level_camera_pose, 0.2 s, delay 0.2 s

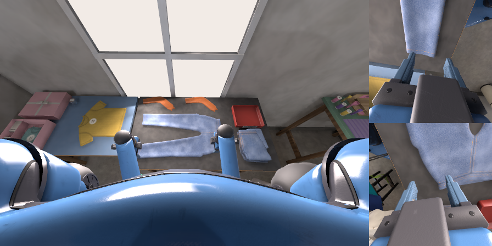R 195 767 240, -1 100 0, 0 0 100, 64. L -290 769 212, 0 100 0, 0 0 -100, 64. Base. Head 0 62. Camera 900, 0 88 47, 100 0 0
R549692310499600500500500600064 L427692303500600500500500400064 B500500500 E500500

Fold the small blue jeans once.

R549694310 L427694303500600500500500400064
